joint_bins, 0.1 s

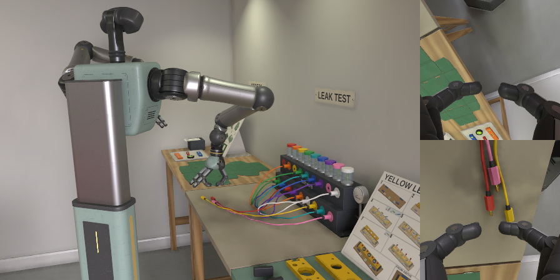R joints 70 63 -103 120 -66 -15 11, 342 -275 65, -10 9 -99, -66 73 13, 20, tips 0 -20 129, 23 103 129, 0 18 131, -23 103 129. L joints 122 30 -114 123 -69 19 96, 433 121 318, 0 0 -100, -10 100 0, 20, tips 0 20 129, 23 -103 129, 0 -18 131, -23 -102 129. Torso joints 838. Base. Camera -1258 -883 628, 91 35 -20, 35 -94 -4

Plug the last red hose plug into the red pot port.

128 128 128 128 128 128 128 41 128 128 128 128 128 128 128 128 128 128 128 128 128 128 128 128 128 128 128 40 128 128 128 128 128 128 128 128 128 128 128 128 128 128 128 128
